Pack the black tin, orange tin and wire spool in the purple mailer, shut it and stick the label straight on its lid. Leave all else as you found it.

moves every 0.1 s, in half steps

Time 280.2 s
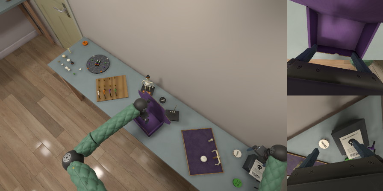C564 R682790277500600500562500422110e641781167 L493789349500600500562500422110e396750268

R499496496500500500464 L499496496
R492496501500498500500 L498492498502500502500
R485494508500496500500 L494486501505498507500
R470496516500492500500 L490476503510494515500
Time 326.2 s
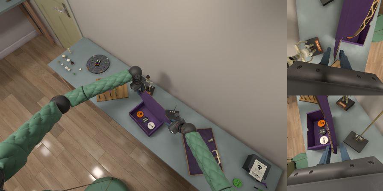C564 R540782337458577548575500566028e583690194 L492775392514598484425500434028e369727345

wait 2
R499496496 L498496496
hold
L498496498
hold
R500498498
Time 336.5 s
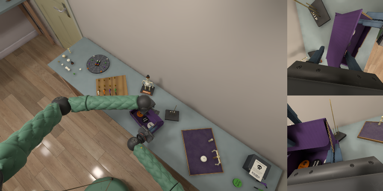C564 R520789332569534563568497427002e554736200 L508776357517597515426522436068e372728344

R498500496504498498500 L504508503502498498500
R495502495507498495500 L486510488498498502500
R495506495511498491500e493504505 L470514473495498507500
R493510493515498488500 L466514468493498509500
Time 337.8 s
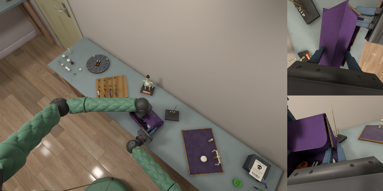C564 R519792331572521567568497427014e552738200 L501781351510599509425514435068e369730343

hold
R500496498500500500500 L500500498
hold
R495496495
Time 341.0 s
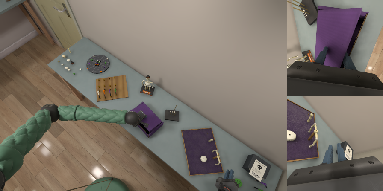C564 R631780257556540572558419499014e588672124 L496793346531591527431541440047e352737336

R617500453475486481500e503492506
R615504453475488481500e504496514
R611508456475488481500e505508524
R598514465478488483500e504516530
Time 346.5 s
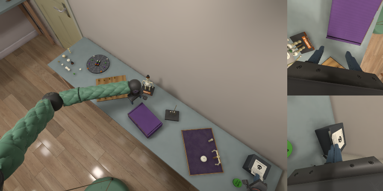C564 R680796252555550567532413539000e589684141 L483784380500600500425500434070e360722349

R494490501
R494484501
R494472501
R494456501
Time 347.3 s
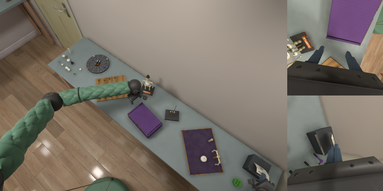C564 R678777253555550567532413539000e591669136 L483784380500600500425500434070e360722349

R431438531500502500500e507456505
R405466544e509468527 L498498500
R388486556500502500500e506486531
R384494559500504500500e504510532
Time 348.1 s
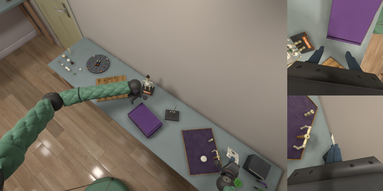C564 R631771277558550564533414537000e593662142 L484784380500600500425500434070e360723349

R379498560e506512578
R381498561500502500500e504516580
R379498562500504500500e501524587
R381496561e498524593
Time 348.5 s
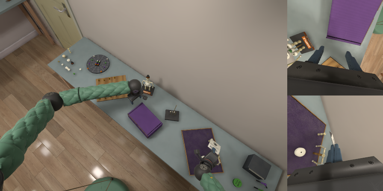C564 R605771290559550563535414537000e594664156 L484784380500600500425500434070e360722349

R380496559500502500500e494526597
R380498557500502500500e490528600
R379498560500504500500e485532607
R382496559e481532605
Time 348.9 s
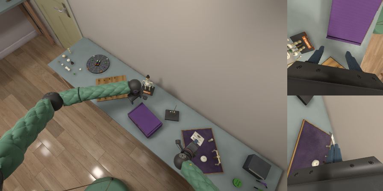C564 R580771304561550561535414536000e592669175 L484784380500600500425500434070e360722348

R377498562500502500500e474538612
R379498562500504498500e468538615
R380498559e462538614
R379496560502502500500e456540612
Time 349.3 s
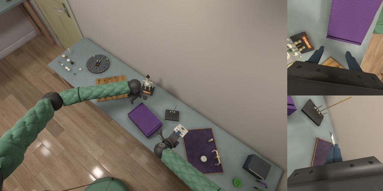C564 R553771318562550560536413535000e587676197 L483784380500600500425500434070e360722348

R379498560502504500500e450540613
R384498559500504500500e445538608
R380498559e439540604
R378500558500502500500e432540603
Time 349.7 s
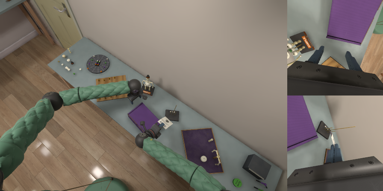C564 R527772331564550559536413534000e575684220 L483784380500600500425500434070e360722349

R380498557500504500500e426540600
R382498559500504500500e419540597
R394506552e422540584
R414518541500502500500e432536565
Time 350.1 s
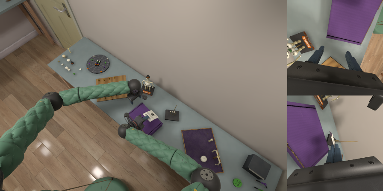C564 R503773344565550557537413534000e559692240 L483784381500600500425500434070e360722349

R441524526
R468524514
R490518501
R498506498
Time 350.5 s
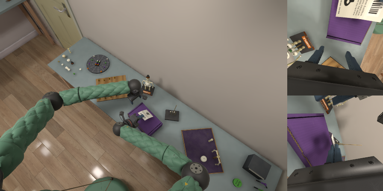C564 R497778347566550557537413533000e552697246 L483784380500600500425500434070e360722349

hold
R500498498
hold
hold
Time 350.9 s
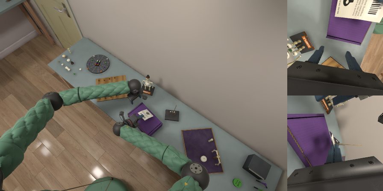C564 R496778347565550557537413533000e551698246 L483784381500600500425500434070e360722348

R501496496
R503498494
R505498493
R505498493
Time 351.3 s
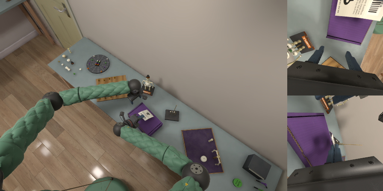C564 R497779347565550557537413533000e552698246 L483784380500600500425500434070e360722349

R501498496
hold
hold
R499508496 L500496498500500500460
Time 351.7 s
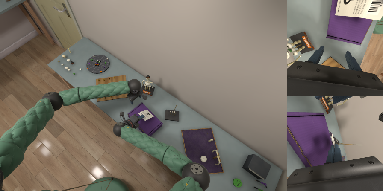C564 R497779347565550557537413533000e552698246 L483784380500600500425500434070e360722349

R497520494 L501498494500500500460
R493530491502502502500e484522504 L514500480500500500460
R486536486e480526504 L527504462500500500468
R484538484e478530503 L546508436
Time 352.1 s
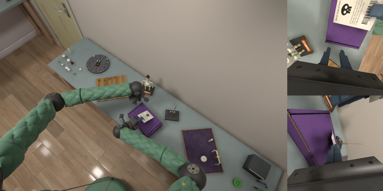C564 R495787345566550557538413532000e550702246 L487785375500600500425500434030e362724348

R486538484e480528503 L562514414
R490536487 L567520407
R491534491 L562526416
R495524495 L547534438
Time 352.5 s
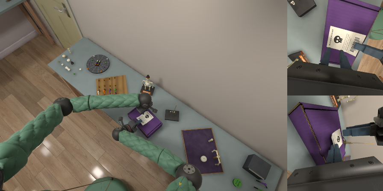C564 R493795343565550557538413532000e546707245 L501791357500600500425500434028e374730343

R498514496 L531542458
R498506496 L515540478
R498500496 L507530489
L501518496
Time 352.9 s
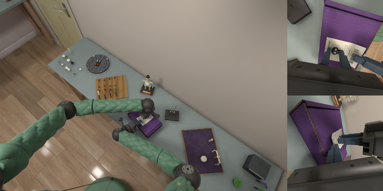C564 R493796343566550557538413532000e545709245 L504799353500600500425500434027e378734339

L500510498
hold
hold
R502498498 L500510498500500502500
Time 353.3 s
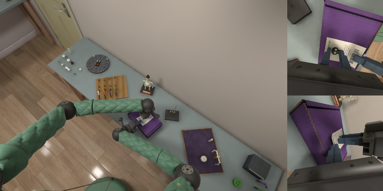C564 R493796343566550557538413532000e545709245 L504799353501600500425501434027e378734339

hold
hold
hold
R500498498
hold
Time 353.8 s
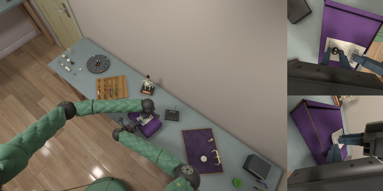C564 R493797343566550557538413532000e545709245 L504799353500600500425501434027e378734339

hold
hold
R502496498500500500510
hold
R499498496
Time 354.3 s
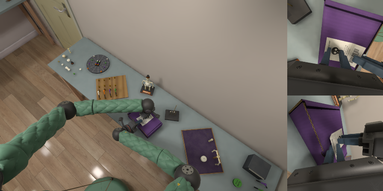C564 R493796343566550557538413532009e545709245 L504799353500600500425501434027e378734339

hold
R497498494
R493496491
R486492484
R474486473
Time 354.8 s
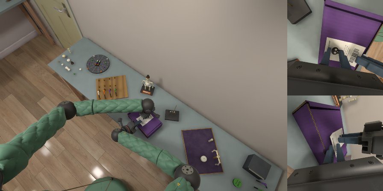C564 R491796341566550557538413532010e545709245 L504799353500600500425501434027e378734339

R469478466 L499506496
R474466453e510492497 L499498496
R489454441e523482489 L497490494
R515452428e544476468 L488480487
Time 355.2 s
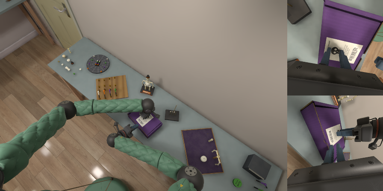C564 R487788330565550557538414533010e548708243 L504798353500600500425500434028e378734339

R537458423e555476455 L477476477
R539470439e545480460 L468484468
R527480458 L466498468
R514492480 L475514481
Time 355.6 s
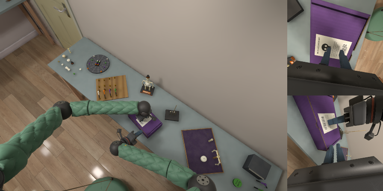C564 R494782319565550557538414533010e558703235 L497796347500600500425500434028e371734340

L491522491
L498520496
L500514498
hold
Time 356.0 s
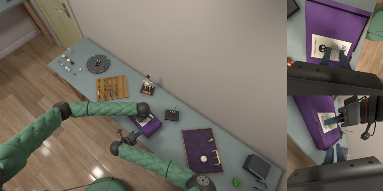C564 R494783319566550557538413533010e558703234 L497799347500600500425500434027e370735339

hold
hold
hold
hold
R509492489500500500540 L499494496500500500540
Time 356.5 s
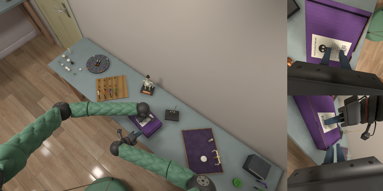C564 R494783319566550556538413533010e558703234 L497799347500600500425501434027e370735339

R517488478500500500540 L498474498500500500540
R531480462500500500540e531480472 L495444507500500502540
R540474449502500500540e541472461 L486420516500500502540
R545470444502500500540e544470452 L472412536500500500540
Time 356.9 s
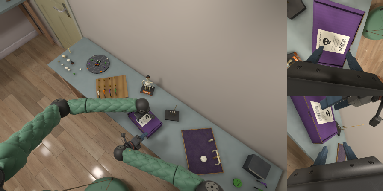C564 R501779311565550557538413532060e565699228 L495787350500600500425500434084e369732342

R544472446500500500540e542472450 L464418549500500500526
R533480458500500498530 L464438547500500500500
R519488475 L477462529
R511492489500500500500 L488482516
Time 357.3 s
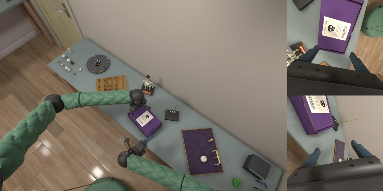C564 R508775303566550557537413532101e572695219 L488775359500600500425500434099e362725347

L497492504
hold
hold
hold
hold
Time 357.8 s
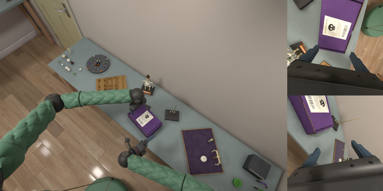C564 R508775303565550557538413533101e572695219 L488775359500600500425500434099e362725347

L501496494
hold
hold
hold
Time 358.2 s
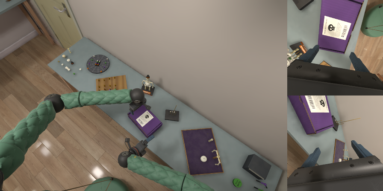C564 R508775303565550557538413533101e572695219 L488775359500600500425500434099e362725347

R499498496
hold
hold
R500498498
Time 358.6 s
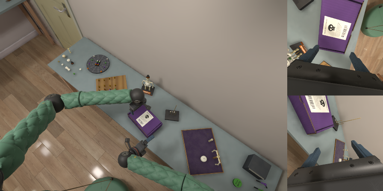C564 R508775303565550557538413533101e572695219 L488775359500600500425500434099e362725347

hold
hold
hold
hold
